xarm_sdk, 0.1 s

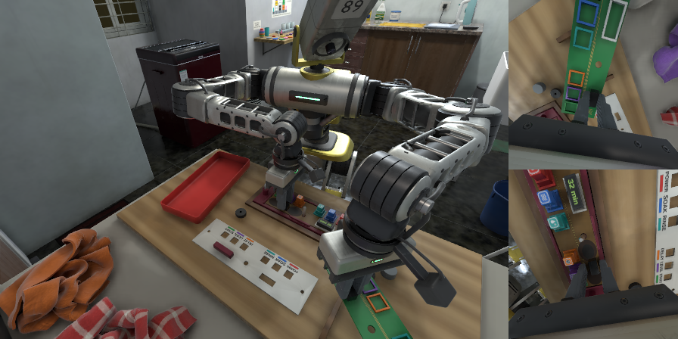R 379 37 57, 0 0 -100, 98 -18 0, 24. L 584 219 121, 1 0 -100, 65 -76 0, 14. Base. Camera 828 184 508, -71 -37 -60, -44 90 -3
right.set_servo_cartesian([379.2, 36.8, 57.0, 180.0, 0.1, 79.7])
right.set_gripper_position(188)
left.set_servo_cartesian([583.7, 218.7, 121.4, 179.8, -0.3, 40.3])
left.set_gripper_position(111)
base.move(0.0, 0.0, 0.0)

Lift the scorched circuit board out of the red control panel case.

right.set_servo_cartesian([379.2, 36.7, 48.0, 180.1, 0.0, 79.7])
left.set_servo_cartesian([583.7, 218.8, 122.0, 179.8, -0.4, 40.3])
left.set_gripper_position(64)
